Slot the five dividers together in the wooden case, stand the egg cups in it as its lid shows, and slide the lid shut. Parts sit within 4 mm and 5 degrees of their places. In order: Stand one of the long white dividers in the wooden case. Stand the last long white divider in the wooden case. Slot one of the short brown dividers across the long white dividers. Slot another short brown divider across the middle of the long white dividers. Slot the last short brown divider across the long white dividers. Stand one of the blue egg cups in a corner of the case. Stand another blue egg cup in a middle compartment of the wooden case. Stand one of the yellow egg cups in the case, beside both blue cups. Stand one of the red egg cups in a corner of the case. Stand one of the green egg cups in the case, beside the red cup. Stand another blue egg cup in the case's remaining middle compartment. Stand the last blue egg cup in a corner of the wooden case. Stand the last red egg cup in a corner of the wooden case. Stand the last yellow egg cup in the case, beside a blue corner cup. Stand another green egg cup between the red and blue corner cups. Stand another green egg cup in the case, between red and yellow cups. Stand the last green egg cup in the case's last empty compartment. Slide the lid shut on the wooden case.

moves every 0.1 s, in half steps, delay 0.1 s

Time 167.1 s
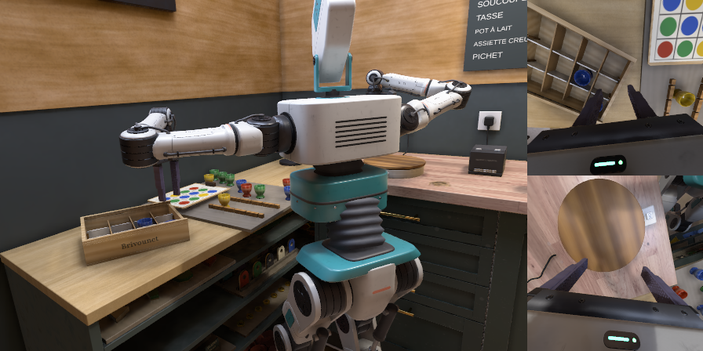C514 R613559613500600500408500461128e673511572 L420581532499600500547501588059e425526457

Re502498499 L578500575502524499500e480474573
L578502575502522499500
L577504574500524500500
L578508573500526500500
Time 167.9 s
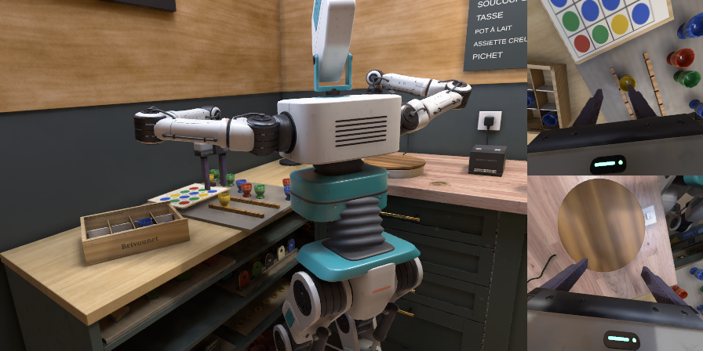C514 R613559613500600500408500461128e673511572 L453584563499600499576501565059e421518494

L525528524
L512518511
L503508503
hold
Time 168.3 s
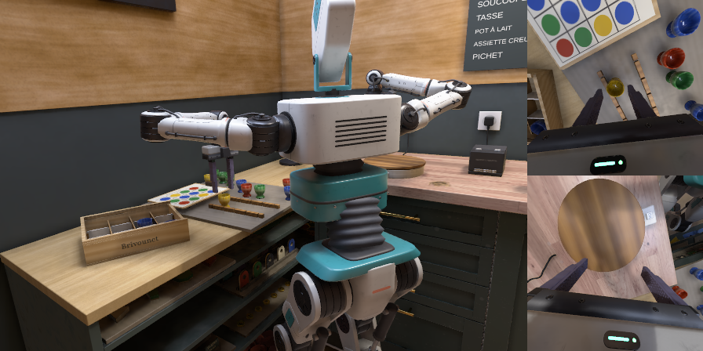C514 R613559613500600500408500461128e673511572 L458589568500600500577500563059e422518502

hold
hold
L500512500
L498522501
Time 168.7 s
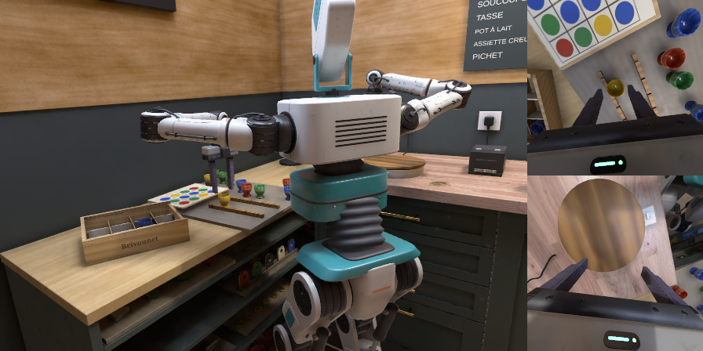C514 R613559613500600500408500461128e673511572 L458589568500600500577500563059e422518502

L498524501
L500522500
L500514500
hold
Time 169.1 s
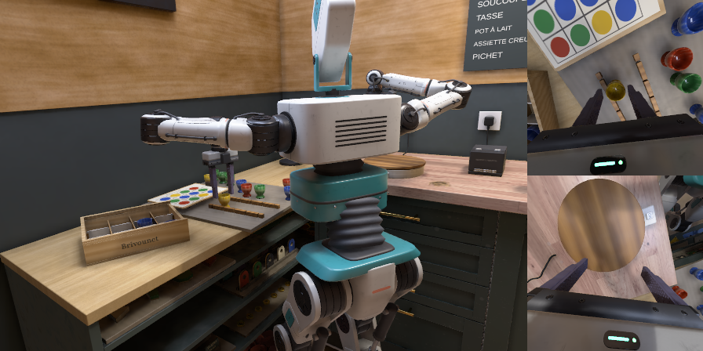C514 R613559613500600500408500461128e673511572 L458594568500600500577500563059e422520502

hold
L500500500500500500460
L500500500500500500460
L500500500500500500460
hold
L500500500500500500490
